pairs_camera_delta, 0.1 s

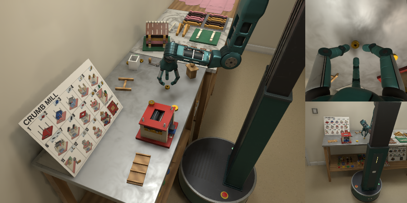R 82 -112 1250, 0 72 69, 5 69 -72, 39, tips 0 -28 152, 24 14 152, -24 14 153. Base. Camera 1700, 0 -72 -69

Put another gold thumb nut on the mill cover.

position x=+1 y=+0 z=+2 rotation rx=+0.3 ry=+0.1 rz=+0.1 index index_x=+0 index_y=+0 index_z=+0 middle middle_x=+0 middle_y=+0 middle_z=+0 | base forward=+0 left=+0 turn_left=+0.0
